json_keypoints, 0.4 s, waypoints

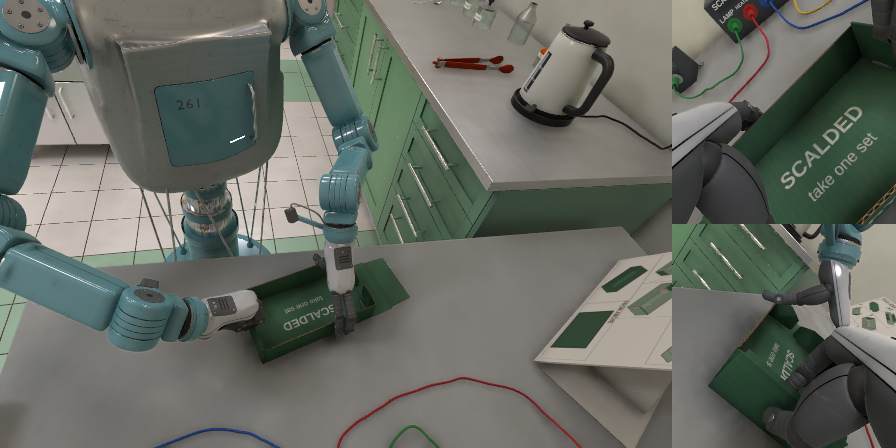R 512 -99 30, 4 26 -96, 12 96 27, 0, tips 16 39 121, 16 55 124, 7 45 63. L 528 61 27, -11 -5 -99, -96 24 10, 96, tips 15 36 107, 21 -130 107, 4 -130 109. Base. Camera 824 -227 695, -50 46 -74, 55 82 14
{"right": {"points": [506.4, -130.6, 145.9, 510.4, -108.5, 27.6, 512.8, -89.4, 33.0], "thumb": [16.2, 39.3, 121.3], "index": [16.4, 54.8, 123.8], "middle": [6.7, 44.8, 63.0]}, "left": {"points": [541.6, 67.0, 146.0, 472.1, 75.5, 32.5, 584.1, 47.2, 21.2], "thumb": [14.8, 35.7, 106.6], "index": [21.4, -129.9, 107.0], "middle": [4.4, -130.2, 108.5]}, "base": [0.0, 0.0, 0.000]}

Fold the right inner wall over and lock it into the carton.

{"right": {"points": [507.0, -129.9, 119.5, 510.2, -108.9, 0.9, 512.6, -89.4, 6.2], "thumb": [16.6, 47.6, 118.8], "index": [18.4, 42.2, 118.6], "middle": [6.6, 44.7, 63.2]}, "left": {"points": [542.2, 68.3, 142.0, 473.5, 76.5, 28.1, 585.5, 48.1, 17.6], "thumb": [14.2, 33.9, 108.4], "index": [21.6, -129.5, 106.9], "middle": [4.5, -130.3, 108.5]}, "base": [0.3, -0.2, 0.001]}
